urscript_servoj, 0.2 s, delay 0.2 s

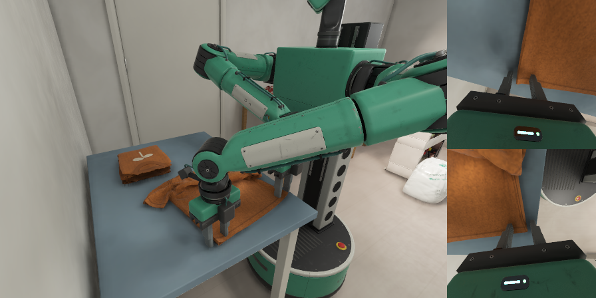R joints 99 -11 -110 95 98 -67 2, 398 188 19, 0 0 -100, -98 -19 0, 37. L joints 102 34 -121 85 -77 67 -34, 659 233 16, -1 1 -100, -98 -18 1, 37. Torso joints 532. Base. Camera 845 564 433, -47 -76 -44, -85 52 0
servoj([1.7363, -0.1991, -1.9231, 1.6624, 1.7065, -1.1729, 0.0417]) # right
rq_move(168) # right
servoj([1.7742, 0.5977, -2.1185, 1.4891, -1.3514, 1.1738, -0.5926]) # left
rq_move(170) # left
set_torso([0.532])
set_base([0.000, 0.000, 0.0000])

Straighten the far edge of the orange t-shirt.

servoj([1.7320, -0.1990, -1.9262, 1.6579, 1.7049, -1.1721, 0.0375]) # right
rq_move(180) # right
servoj([1.7709, 0.5986, -2.1190, 1.4909, -1.3529, 1.1705, -0.5916]) # left
rq_move(179) # left
set_base([0.000, 0.000, 0.0002])
